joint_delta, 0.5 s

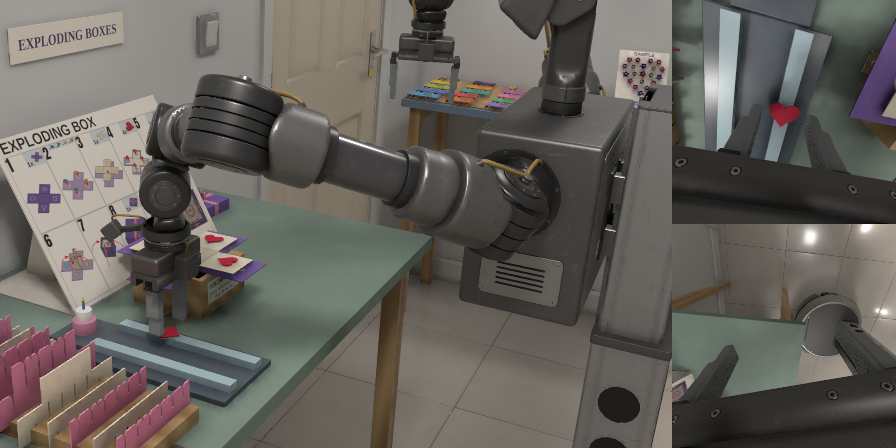R joints 159 45 -132 118 -82 45 -140, 393 -362 273, 0 0 -100, -95 -32 0, 110. L joints 120 44 -129 103 -68 17 -35, 518 373 49, 0 0 -100, 0 -100 0, 48. Torso joints 638. Base. Camera -158 1318 653, 37 -86 -36, -91 -42 5

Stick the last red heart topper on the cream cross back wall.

L484500499499510487496500 B500500500
